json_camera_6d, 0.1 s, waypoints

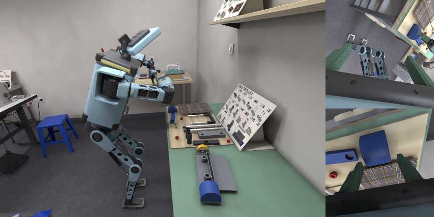R 74 -43 1427, 33 86 39, 0 -41 91, 68. L -73 -255 1691, 27 95 -17, 27 -25 -93, 110. Base. Camera 1403, -7 -91 -40
{"right": {"position": [0.074, -0.043, 1.427], "rotation": [-0.944, 0.301, 0.134, -0.001, -0.408, 0.913], "gripper": 0.068}, "left": {"position": [-0.073, -0.255, 1.691], "rotation": [0.925, -0.202, 0.322, 0.270, -0.248, -0.930], "gripper": 0.110}, "base": [0.000, 0.000, 0.000]}

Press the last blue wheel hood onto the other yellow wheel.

{"right": {"position": [0.078, -0.028, 1.431], "rotation": [-0.944, 0.301, 0.134, 0.000, -0.408, 0.913], "gripper": 0.068}, "left": {"position": [-0.073, -0.255, 1.691], "rotation": [0.929, -0.203, 0.309, 0.257, -0.246, -0.934], "gripper": 0.110}, "base": [0.000, 0.000, 0.000]}
